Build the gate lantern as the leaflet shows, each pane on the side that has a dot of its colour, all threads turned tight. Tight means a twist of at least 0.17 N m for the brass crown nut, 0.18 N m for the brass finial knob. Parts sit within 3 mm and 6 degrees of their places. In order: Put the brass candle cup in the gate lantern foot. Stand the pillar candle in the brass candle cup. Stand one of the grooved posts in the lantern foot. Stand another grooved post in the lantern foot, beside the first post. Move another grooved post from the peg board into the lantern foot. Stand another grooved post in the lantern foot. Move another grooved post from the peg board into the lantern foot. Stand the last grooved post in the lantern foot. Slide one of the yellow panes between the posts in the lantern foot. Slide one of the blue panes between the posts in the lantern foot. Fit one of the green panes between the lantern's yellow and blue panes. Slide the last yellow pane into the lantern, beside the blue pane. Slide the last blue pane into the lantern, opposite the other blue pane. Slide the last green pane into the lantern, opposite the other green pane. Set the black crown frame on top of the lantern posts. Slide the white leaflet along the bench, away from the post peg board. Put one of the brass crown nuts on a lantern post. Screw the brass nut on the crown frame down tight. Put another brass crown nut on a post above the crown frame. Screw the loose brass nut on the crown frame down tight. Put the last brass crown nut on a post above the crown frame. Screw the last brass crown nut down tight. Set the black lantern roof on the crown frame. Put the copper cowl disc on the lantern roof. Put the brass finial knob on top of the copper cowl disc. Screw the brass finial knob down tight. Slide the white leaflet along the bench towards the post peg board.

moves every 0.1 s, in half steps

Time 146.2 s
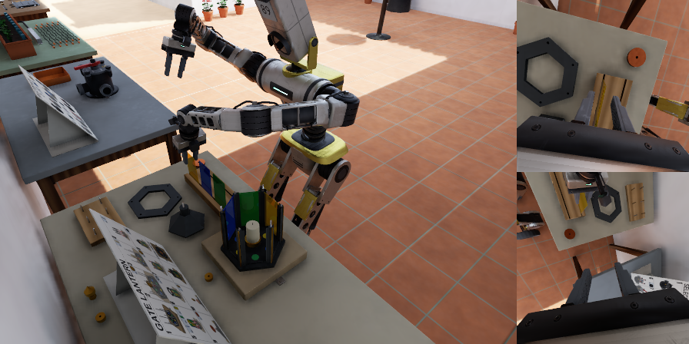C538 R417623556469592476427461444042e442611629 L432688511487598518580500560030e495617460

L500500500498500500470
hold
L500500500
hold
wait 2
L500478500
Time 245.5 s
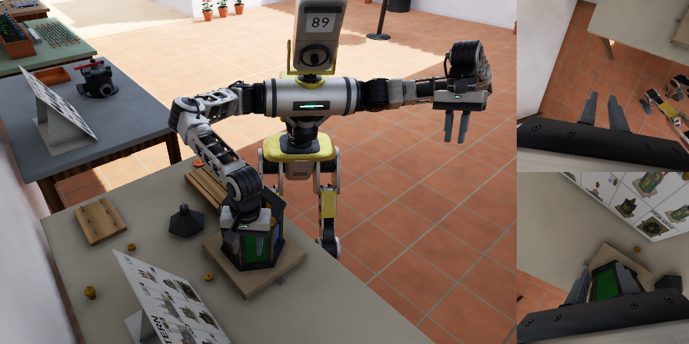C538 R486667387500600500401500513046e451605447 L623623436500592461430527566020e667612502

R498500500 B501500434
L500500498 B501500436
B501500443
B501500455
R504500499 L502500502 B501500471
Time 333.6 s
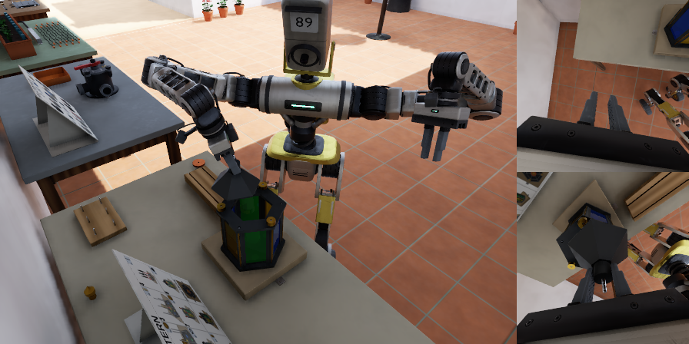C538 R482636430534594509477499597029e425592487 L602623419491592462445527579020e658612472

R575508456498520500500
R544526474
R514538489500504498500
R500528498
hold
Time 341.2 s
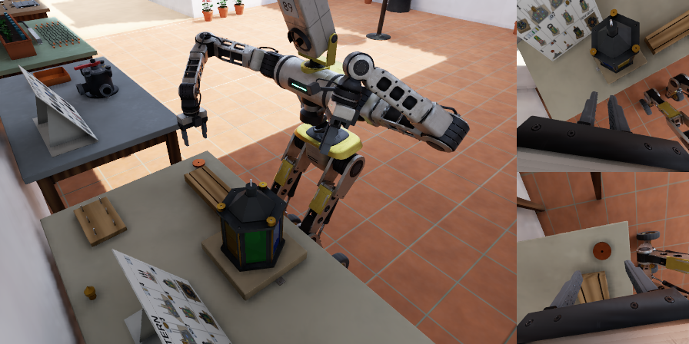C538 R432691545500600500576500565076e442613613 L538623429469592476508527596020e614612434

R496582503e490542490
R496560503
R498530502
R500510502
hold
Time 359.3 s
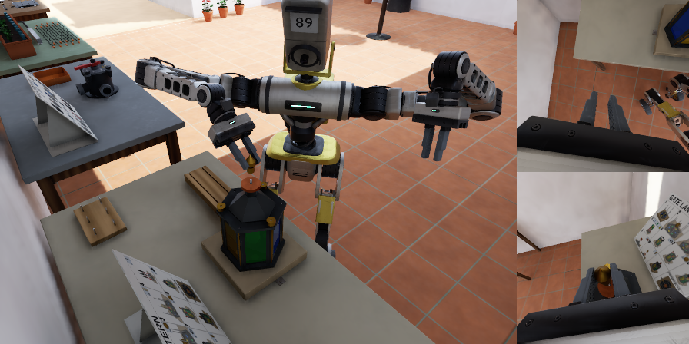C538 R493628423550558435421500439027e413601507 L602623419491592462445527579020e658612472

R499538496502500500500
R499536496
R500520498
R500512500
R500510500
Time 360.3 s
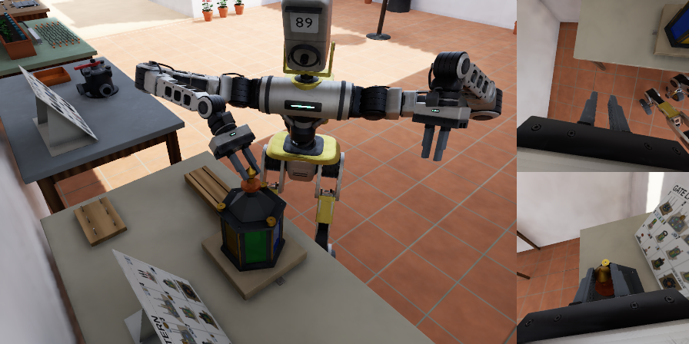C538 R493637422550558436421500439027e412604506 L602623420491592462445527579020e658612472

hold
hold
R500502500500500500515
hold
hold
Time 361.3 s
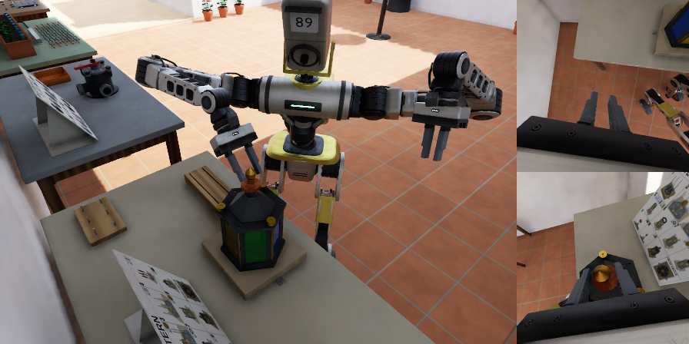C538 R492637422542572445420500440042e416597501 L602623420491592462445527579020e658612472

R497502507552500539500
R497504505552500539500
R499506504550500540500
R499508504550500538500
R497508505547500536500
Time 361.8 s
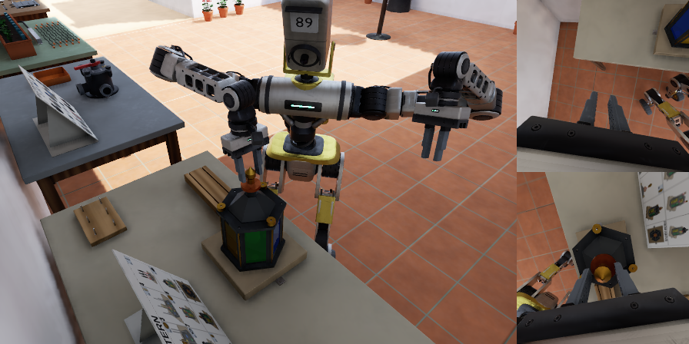C538 R491639424507599491420500439042e435584482 L602623420491592462445527579020e658612472

R498506502531500523500e557484459
hold
hold
hold
R500500498500456500500
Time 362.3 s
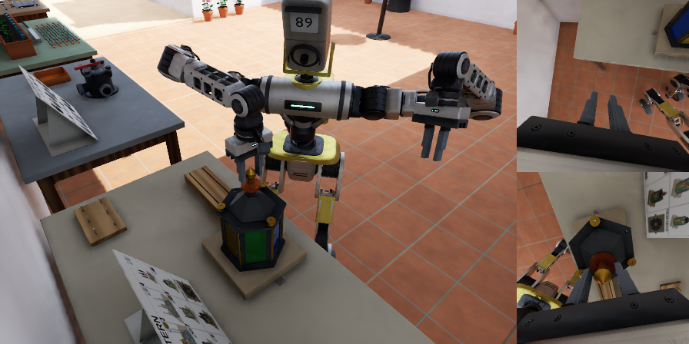C538 R491639424500600500423500437042e442582477 L602623419491592462445527579020e658612472

R500500498500412500500
R498500500500396500500
R498500500498396500500e491518494
R500500500500394500500
R500500500500394500500
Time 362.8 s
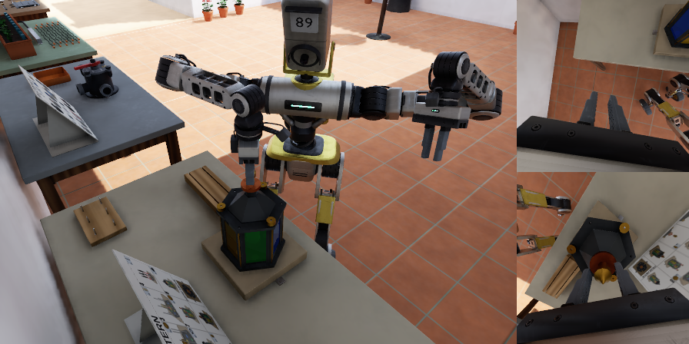C538 R491639424500600500508500400042e439588474 L602623420491592462445527579020e658612472

R500500500500394498500
R500500500500396500500e495516493
R500500500500396500500
R502500500500394500500
R500502500500394500500e497518493
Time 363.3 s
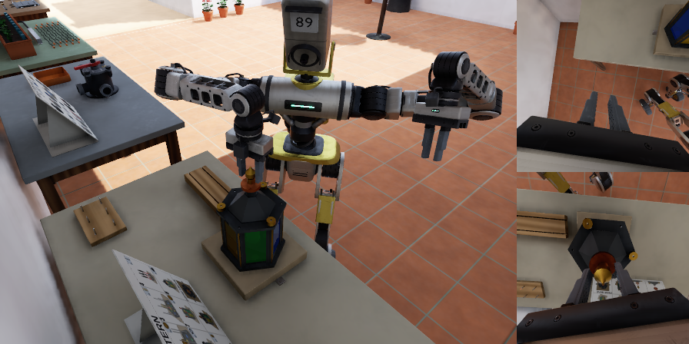C538 R491639424500600500582500443042e438593472 L602623419491592462445527579020e658612472

R500502500500402500500
R500500500500438500500
hold
hold
hold
R500500500500500500460
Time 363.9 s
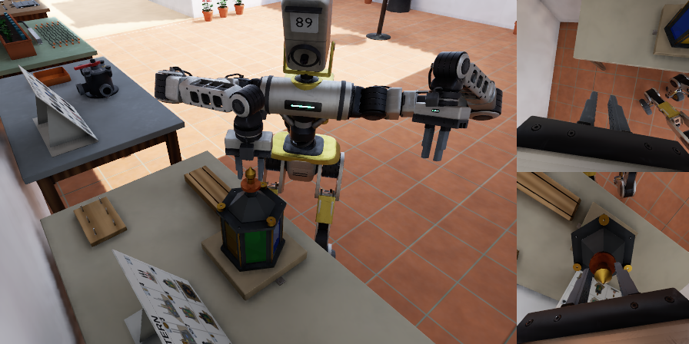C538 R491639424500600500599500487042e437596471 L602623419491592462445527579020e658612472

R500500500500500500460
R500500500500500500460
hold
R500500500500524500500
R500500500500570500500
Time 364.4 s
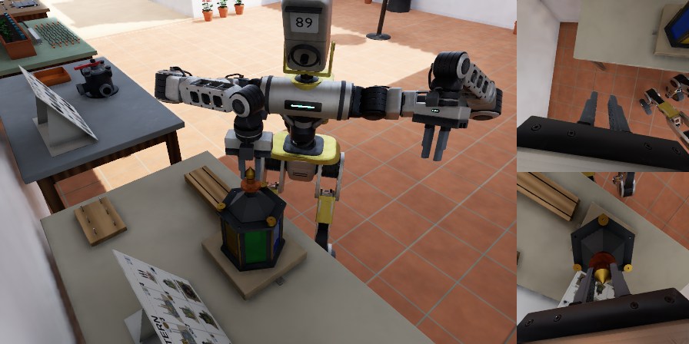C538 R491639424500600500599500485027e437595471 L602623419491592462445527579020e658612472

R500500500500600500500e506478509
R500500500500610500500
R500500500500612500500
R500502500500612500500e506478509
R500502500500612500500
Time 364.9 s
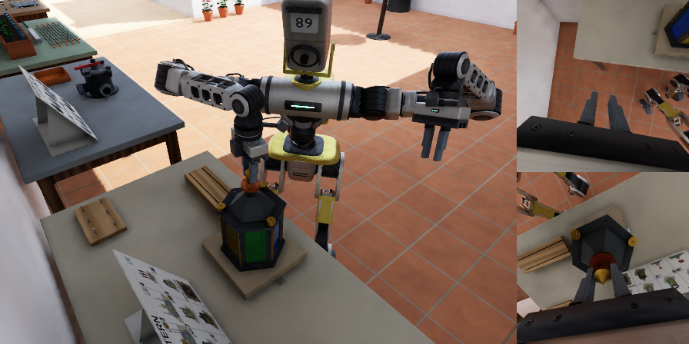C538 R491639424500600500537500407027e439590473 L602623420491592462445527579020e658612472

R500502500500612500500
R500502500500612500500e510478508
R500502500500612500500
R500502500500612500500
R500502500500612500500e514474512
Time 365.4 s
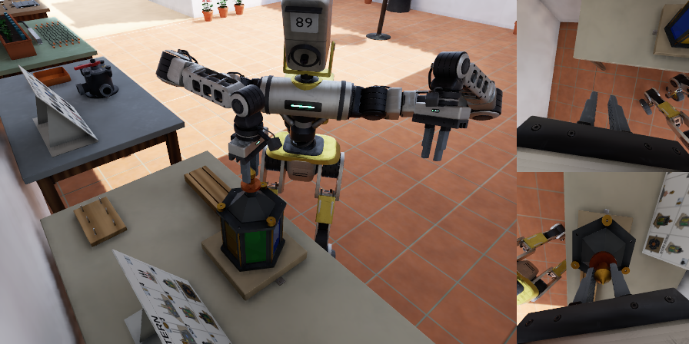C538 R491639424500600500438500421027e441584476 L602623420491592462445527579020e658612472

R500502500500612500500
R500502500500612500500
R500502500500612500500
R500502500500612500500e521472512
R500502500500612500500
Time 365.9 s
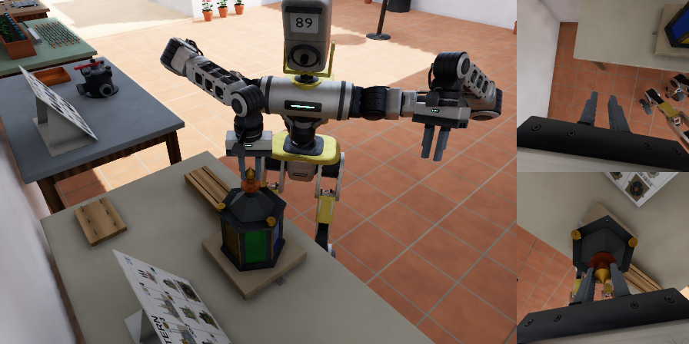C538 R491639424500600500400500503027e445577479 L602623420491592462445527579020e658612472

R500502500500612500500
R500502500500612500500
R500502500500612500500e511488504
R500502500500610500500e500500498
R500502500500610500500e500500498
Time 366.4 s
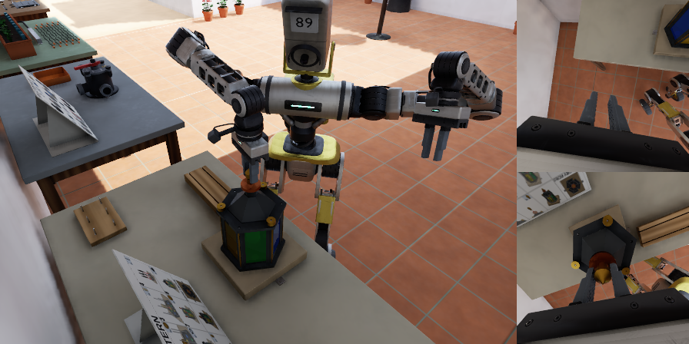C538 R491639424500600500461500592027e449573481 L602623420491592462445527579020e658612472

R500504500500612500500e504496501
R500504500500612500500
R500504500500588500500
R500504500500542500500
R500504500500510500500
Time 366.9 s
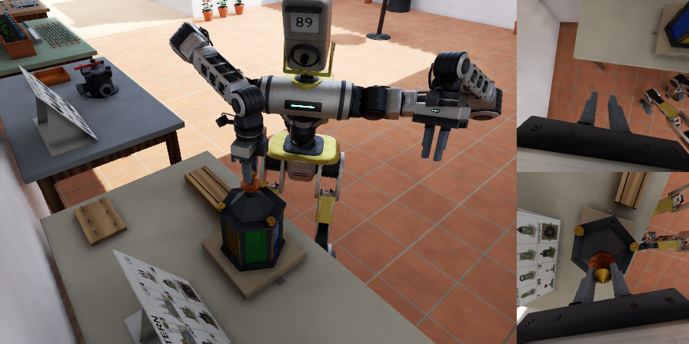C538 R491639424500600500540500592027e451570482 L602623420491592462445527579020e658612472

hold
hold
R500504500500500500511
hold
R500502500500498500500
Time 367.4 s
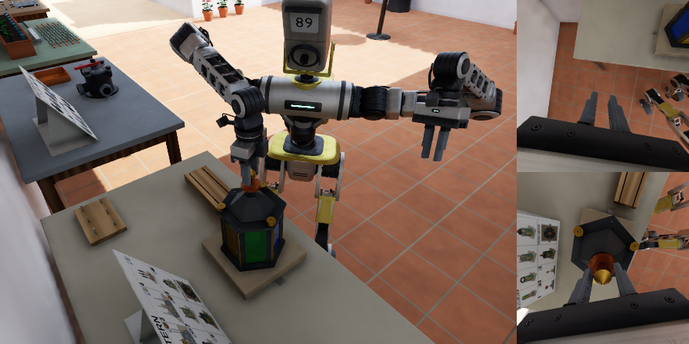C538 R491640424500600500541500591038e451570482 L602623419491592462445527579020e658612472

hold
R500498500500474500500
R500500500500430500500
R500500500500398500500
R500500500500388500500
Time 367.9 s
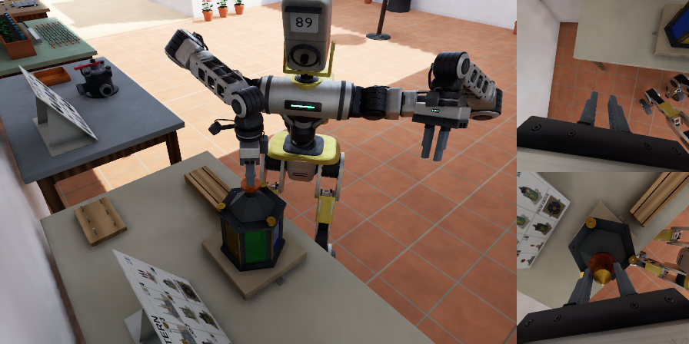C538 R491640424500600500487500599038e448573481 L602623419491592462445527579020e658612472

R500500500500386500500
R500500500500386500500
R500500500500386500500e484524489
R500500500500386500500
R500500500500388500500
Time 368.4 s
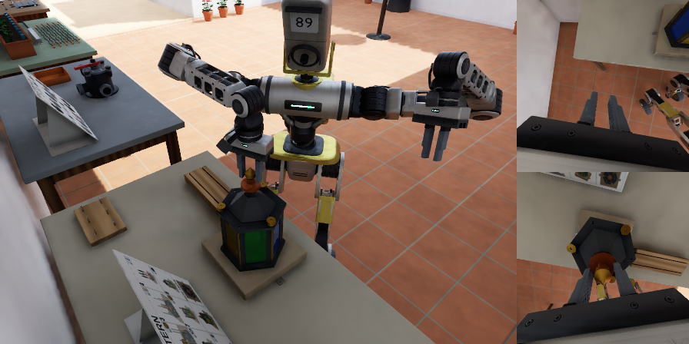C538 R491640424500600500407500537038e443581477 L602623420491592462445527579020e658612472

R500502500500388500500
R500500500500386500500e490522490
R500500500500386500500
R500500500502386500500
R500502500502386500500
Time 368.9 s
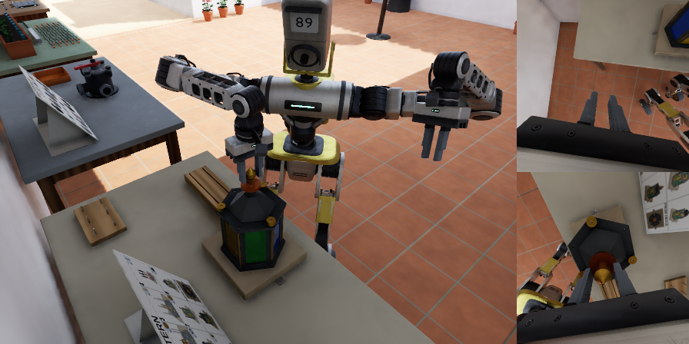C538 R491640424500600500416500446038e439588474 L602623420491592462445527579020e658612472

R500500498500388498500e493518493
R500500500500388498500
R500500500500386500500
R500502500500386500500
R500500500500386500500e497516493
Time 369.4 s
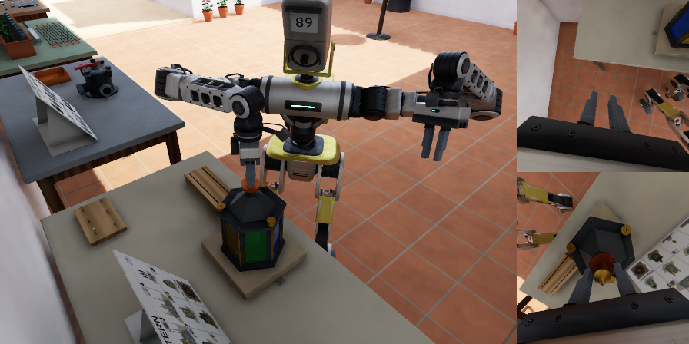C538 R491640424500600500516500401038e437594471 L602623419491592462445527579020e658612472

R500500500500386500500
R500500500500386500500
R500500500500388500500
R500500500500388500500e499514494
R500500500500386500500
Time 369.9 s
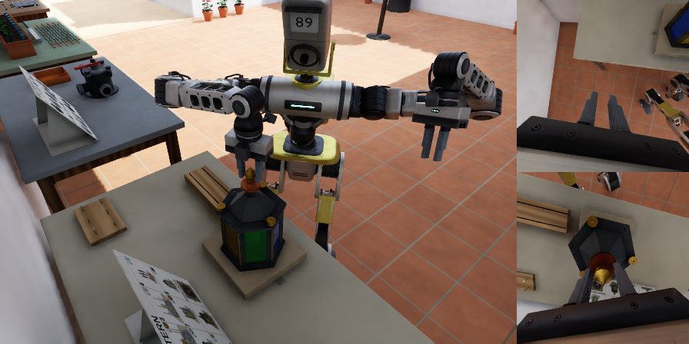C538 R491640424500600500590500455038e437598470 L602623419491592462445527579020e658612472

R500500500500386500500
R500500500500386500500
R500500500500412500500
R500500500500456500500
hold
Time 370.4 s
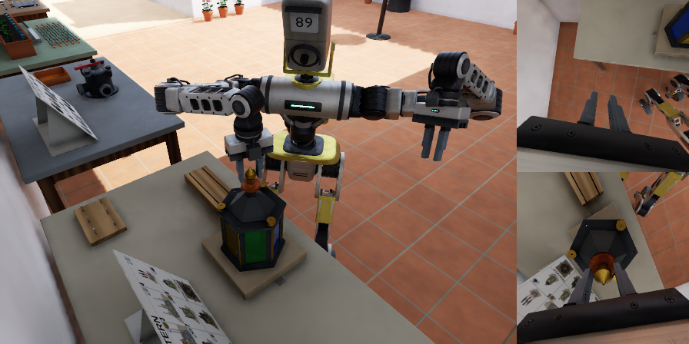C538 R491640424500600500593500536038e436603468 L602623419491592462445527579020e658612472

hold
R502500500500502500462
hold
R500500500
hold
R500500500500508500500e501490504
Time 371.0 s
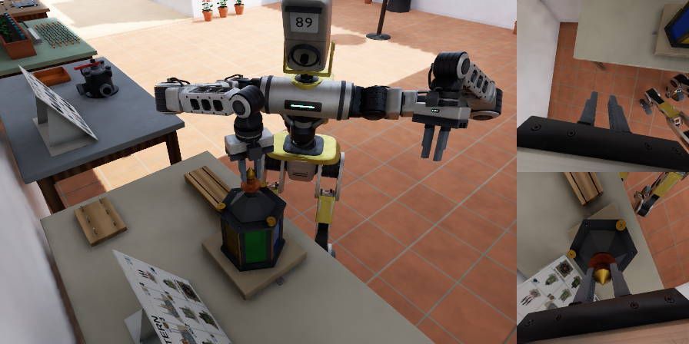C538 R491640424500600500593500536027e437603468 L602623419491592462445527579020e658612472

R500500500500546500500
R500500500500588500500
R500500500500608500500
R500500500500612500500
R500500500500614500500e501480508
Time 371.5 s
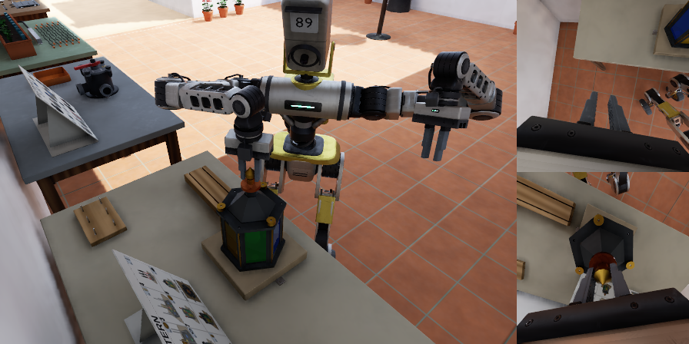C538 R491640424500600500596500473027e437599469 L602623420491592462445527579020e658612472

R500500500500614500500
R500500500500614500500
R500500500500612500500e504480509
R500500500500612500500
R500500500500614500500
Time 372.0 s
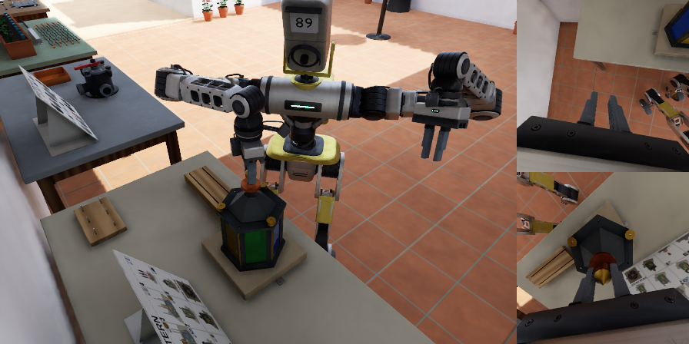C538 R491640424500600500513500401027e438594472 L602623420491592462445527579020e658613472

R500500500500614500500e506478509
R500500500500612500500
R500500500500612500500
R500502500500614500500
R500500500500614500500e510474510
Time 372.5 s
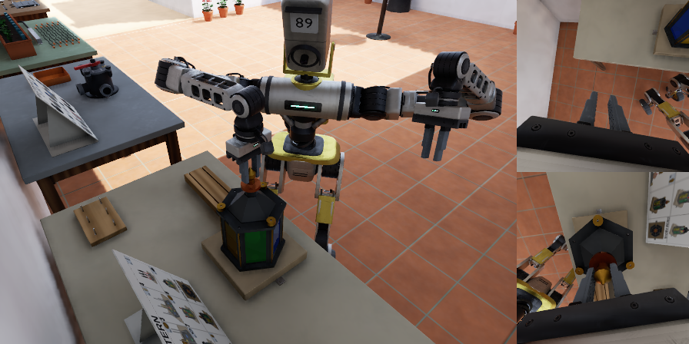C538 R491640424500600500427500431027e439589474 L602623419491592462445527579020e658612472

R500500500500612500500
R500500500500612500500
R500500500500614500500
R500502500500614500500e514472512
R500502500500612500500
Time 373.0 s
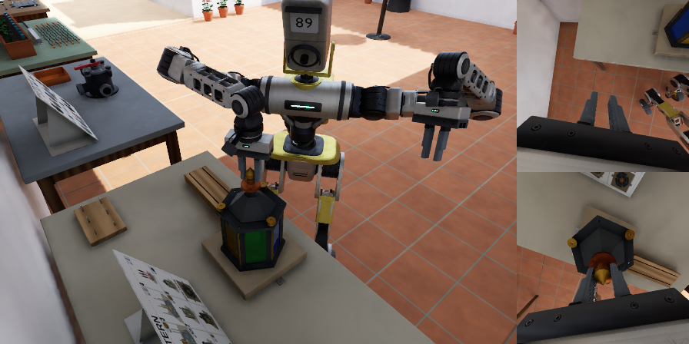C538 R491640424500600500408500539027e442582477 L602623420491592462445527579020e658612472

R500502500500612500500
R500500500500614500500
R500502500500614500500e521472514
R500502500500612500500
R500502500500612500500
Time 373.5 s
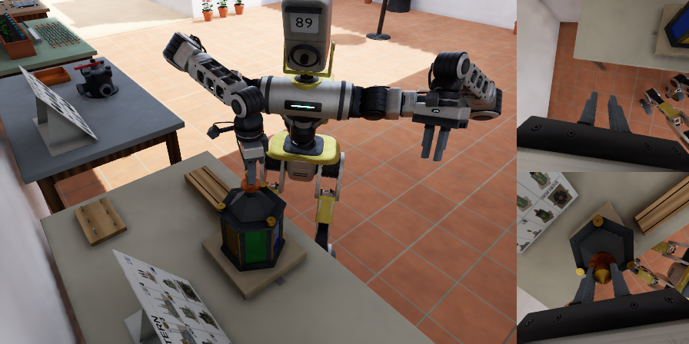C538 R491640424500600500488500599027e447575480 L602623420491592462445527579020e658612472

R500502500500606500500
R500502500500566500500
R500500500500524500500
hold
hold
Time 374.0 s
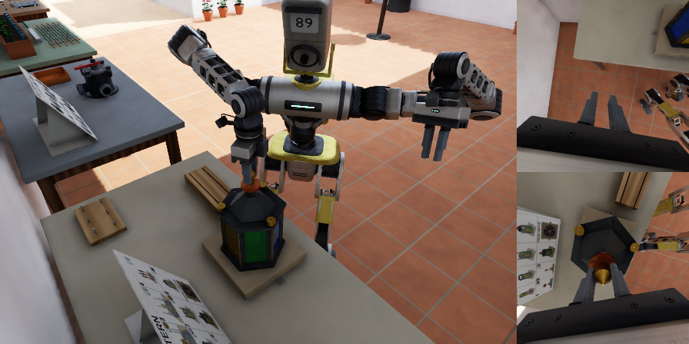C538 R491640424500600500538500592027e450571482 L602623419491592462445527579020e658612472

R500500500500500500511
hold
hold
hold
R500500500500492500500
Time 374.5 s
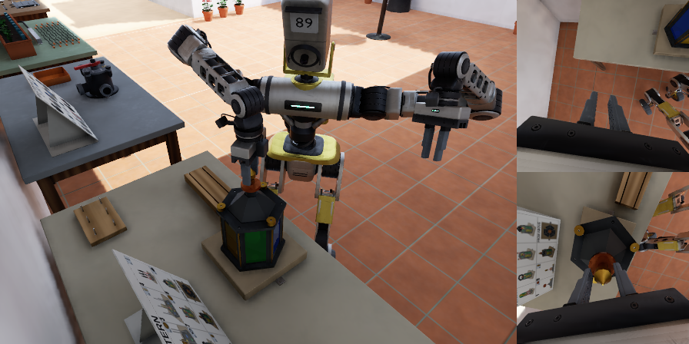C538 R491640424500600500538500593038e450571482 L602623419491592462445527579020e658612472

R500500500500452500500
R500500500500410500500
R500502500500390500500e479524488
R500502500500388500500
R500500500500386500500
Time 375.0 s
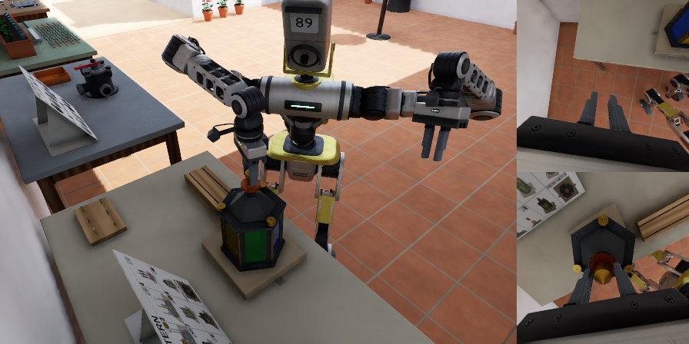C538 R491640424500600500454500589038e446577479 L602623420491592462445527579020e658612472

R500500500500386500500
R500500500500388500500
R500500500500388500500e488522490
R500500500500386500500
R500500500500386500500
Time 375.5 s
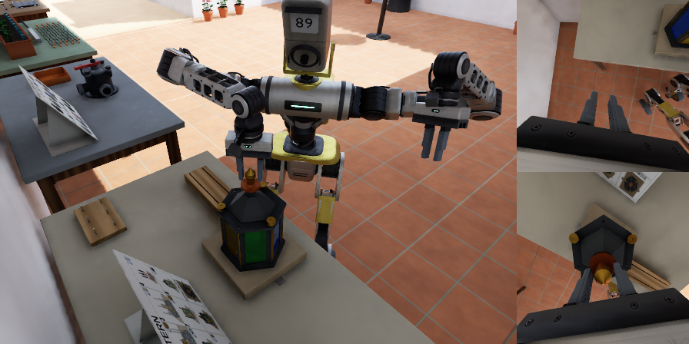C538 R491640424500600500400500504038e441584476 L602623420491592462445527579020e658613472

R500500500500386500500
R500500500500386500500e490520492
R500500500500386500500
R500500500500388500500
R500502500502388500500
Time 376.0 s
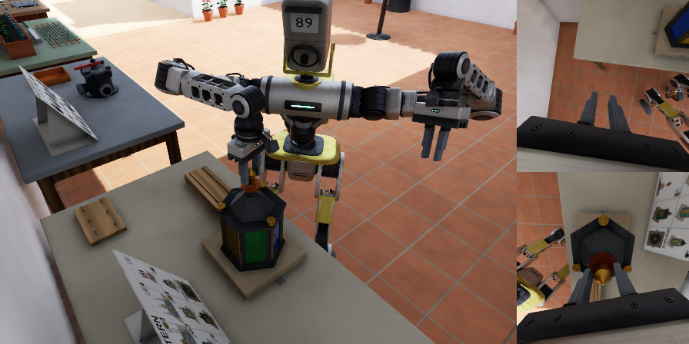C538 R491640424500600500439500421038e439590473 L602623420491592462445527579020e658612472

R500502500500386500500e495518493
R500500500500386500500
R500498500500386500500
R500500500502386500500
R500502500500388500500e497516493
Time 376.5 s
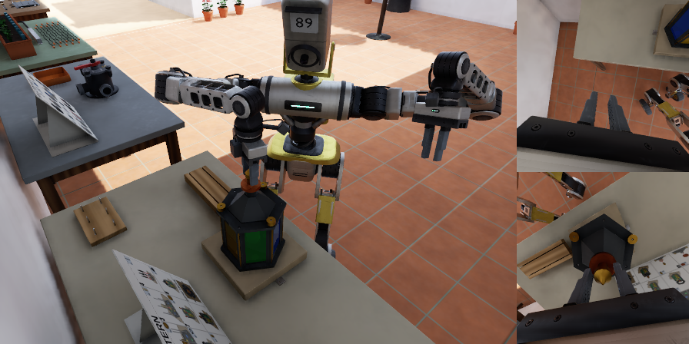C538 R491640424500600500549500413038e437596471 L602623419491592462445527579020e658612472

R500500500500388500500
R500500500500386500500
R500500500500386500500
R500500500500386500500e499512496
R500500500500386500500
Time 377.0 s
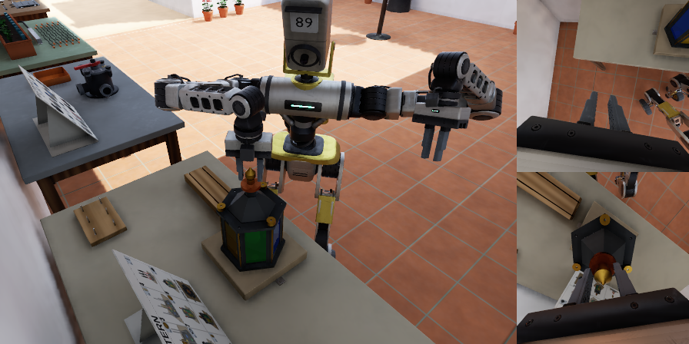C538 R491640424500600500600500499038e437600469 L602623419491592462445527579020e658612472

R500500500500394500500
R500500500500434500500
R500500500500476500500
hold
hold
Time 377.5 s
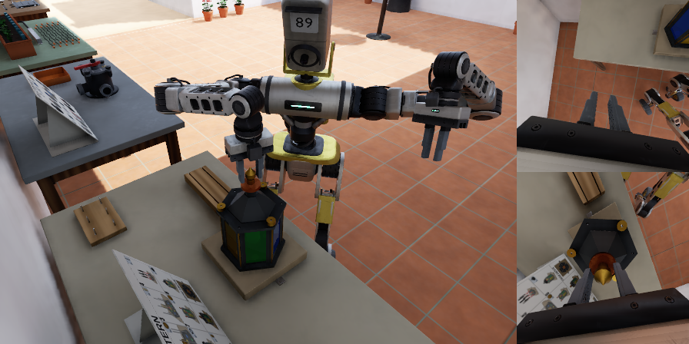C538 R491640424500600500592500539038e436603468 L602623420491592462445527579020e658612472

R500502500500500500462
hold
R500500500
hold
R500500500500508500500
R500500500500548500500
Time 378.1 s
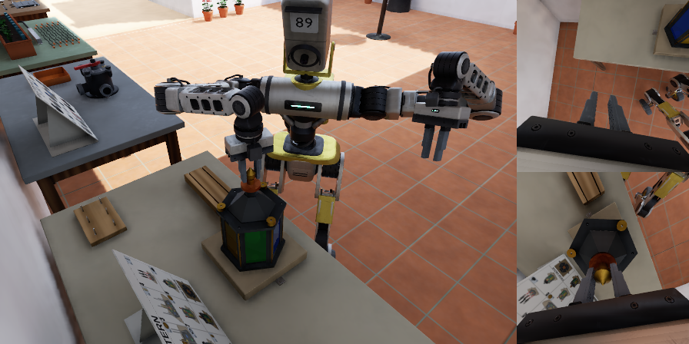C538 R491640424500600500593500537027e436603468 L602623419491592462445527579020e658612472

R500500500502590500500e501484506
R500500500502610500500
R500500500500614500500
R500500500500614500500
R500500500500612500500e503480507
